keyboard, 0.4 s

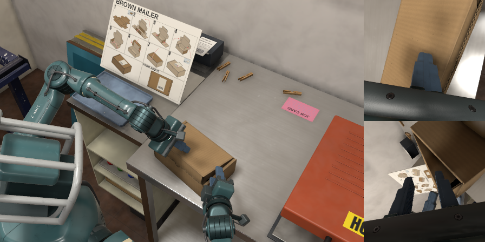R 97 919 602, 3 33 95, -35 89 -29, 34. L 7 918 702, 56 82 14, -55 49 -67, 0. Base. Camera 1041, 0 75 66, 100 0 0

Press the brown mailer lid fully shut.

R> d11 r14 s17 i2 e6 j15 L> a3 f33 s4 e1
